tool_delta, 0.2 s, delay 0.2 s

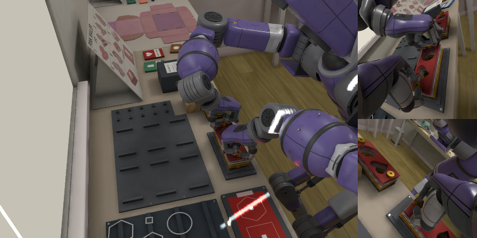R 95 665 771, 2 100 1, 86 -2 51, 6, tips 18 32 106, 18 61 108, 7 43 69, -10 40 61. L 118 665 639, -2 100 1, 78 2 -63, 6, tips 18 -31 106, 19 -61 107, 6 -43 69, -10 -40 61. Base. Camera 717, -4 63 77, 100 7 0

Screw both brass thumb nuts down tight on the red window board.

R500498500500499571494t502516492i504483491m500500496r500501496 L501499501500501571494t502483491i503516491m500500495r500499496 B500500500
